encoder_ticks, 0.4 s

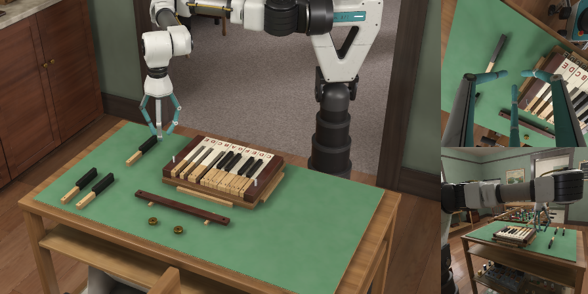R joints 84 115 -81 128 92 -90 -46, 266 -594 105, -2 -3 -100, 51 86 -4, 35, tips 0 -24 200, 20 12 199, -20 12 200. Torso joints 340. Base. Camera 1845 -456 1072, -84 2 -54, 4 100 -3
3004,3355,1125,3503,3092,1020,1527,35,0,-24,200,20,12,199,-20,12,200,340,0,0,2048

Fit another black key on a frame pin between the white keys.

3000,3409,1062,3434,3065,1078,1404,35,0,-24,200,20,12,199,-21,12,200,341,0,0,2048
